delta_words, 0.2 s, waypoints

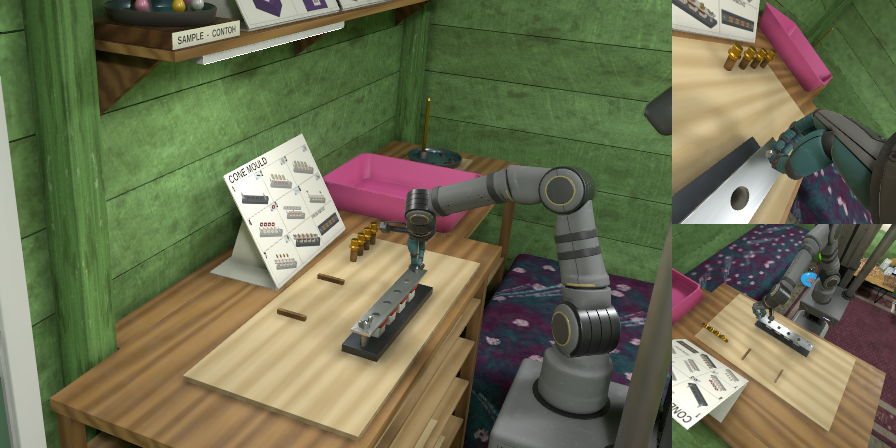R 227 764 1578, 1 100 0, 25 0 97, 7, tips 12 31 102, 18 48 103, 4 52 103. Base. Camera 854, 2 39 92, 100 -5 0

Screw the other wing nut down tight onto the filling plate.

R right 1 up 1 away 2 cw 6 open 7t500491503i500509503m500503502 B500500500
